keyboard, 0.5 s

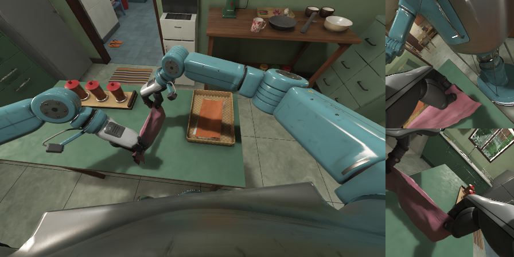R -152 414 351, 0 100 0, -99 0 16, 0, tips 17 44 121, 21 58 125, 4 55 124. L -193 413 159, 0 100 0, -99 0 15, 0, tips 17 -44 122, 21 -57 125, 4 -56 124. Base. Camera 1348, 0 86 51, 100 0 0

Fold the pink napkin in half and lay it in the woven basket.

R> d16 f1 w24 i2 q1 L> d21 f1 w23 q1
